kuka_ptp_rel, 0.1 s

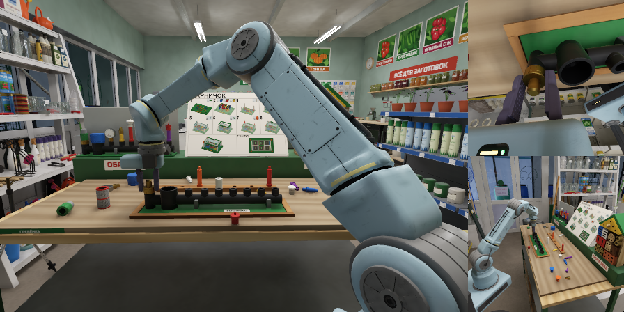R joints 16 41 28 79 -43 76 -145, 646 -1 85, 0 -1 -100, -66 -75 1, 29. Torso joints 448. Base. Camera 42 324 288, 67 -72 -18, -73 -69 0

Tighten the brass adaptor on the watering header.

PTP_REL {A1 -1.35, A2 -0.43, A3 -2.18, A4 0.15, A5 2.18, A6 -0.37, A7 10.39}
GRIP(18.2)
